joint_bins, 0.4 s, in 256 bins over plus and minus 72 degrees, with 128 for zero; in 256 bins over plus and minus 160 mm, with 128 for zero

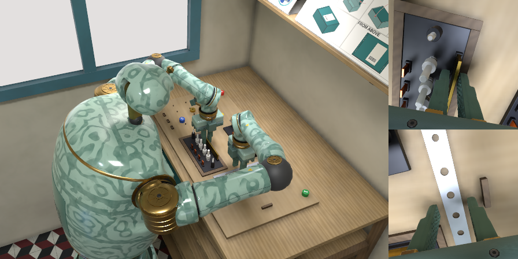R joints 112 11 -104 94 -112 93 -126, 497 -2 33, 1 -1 -100, 0 -100 1, 39. L joints 97 45 -85 122 122 -112 23, 449 169 44, 0 -1 -100, 100 0 0, 12. Torso joints 197. Base. Camera -89 -834 1080, 33 68 -65, 91 -41 2

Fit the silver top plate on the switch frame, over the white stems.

126 128 127 127 127 127 128 89 141 129 129 127 144 123 129 28 128 128 128 128
